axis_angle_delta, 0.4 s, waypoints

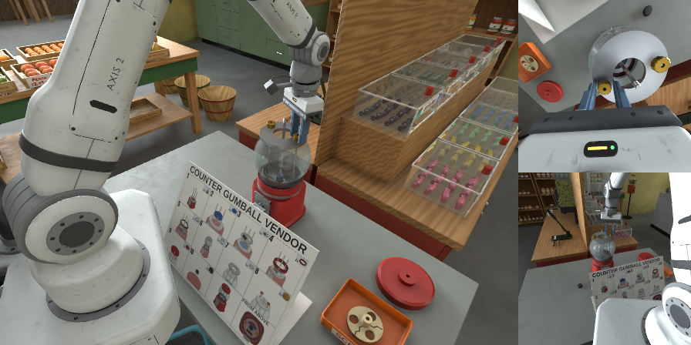R 565 184 330, 0 1 -100, -1 100 1, 32. Base. Camera 191 -361 722, 34 70 -63, 91 -42 2

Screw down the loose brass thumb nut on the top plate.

position: 0.0 0.0 0.1; rotation: 0.01 -0.02 1.00 6.4; gripper: 0.0
base: 0.0 0.0 0.0
